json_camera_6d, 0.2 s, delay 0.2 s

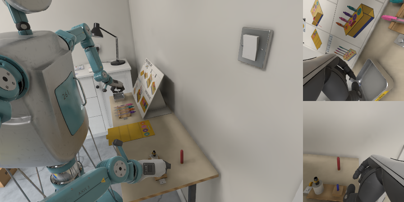R 15 245 647, 8 42 90, 100 -7 -6, 8, tips 18 30 105, 18 62 106, 6 43 73. L -251 -66 1352, -10 58 81, -92 25 -29, 1, tips 17 -34 107, 19 -56 109, 7 -45 62. Base. Camera 1353, -8 -88 -47
{"right": {"position": [0.015, 0.245, 0.647], "rotation": [-0.044, -0.904, 0.425, 0.996, -0.075, -0.056], "gripper": 0.008, "thumb": [0.018, 0.030, 0.105], "index": [0.018, 0.062, 0.106], "middle": [0.006, 0.043, 0.073]}, "left": {"position": [-0.251, -0.066, 1.352], "rotation": [0.369, 0.778, -0.508, -0.924, 0.248, -0.292], "gripper": 0.001, "thumb": [0.017, -0.034, 0.107], "index": [0.019, -0.056, 0.109], "middle": [0.007, -0.045, 0.062]}, "base": [0.000, 0.000, 0.000]}

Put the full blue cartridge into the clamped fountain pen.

{"right": {"position": [0.020, 0.249, 0.660], "rotation": [-0.071, -0.939, 0.335, 0.997, -0.080, -0.013], "gripper": 0.011, "thumb": [0.018, 0.028, 0.106], "index": [0.018, 0.066, 0.108], "middle": [0.006, 0.044, 0.074]}, "left": {"position": [-0.224, -0.061, 1.276], "rotation": [0.288, 0.767, -0.574, -0.956, 0.196, -0.218], "gripper": 0.013, "thumb": [0.017, -0.027, 0.107], "index": [0.018, -0.066, 0.108], "middle": [0.007, -0.044, 0.070]}, "base": [0.000, 0.000, 0.000]}
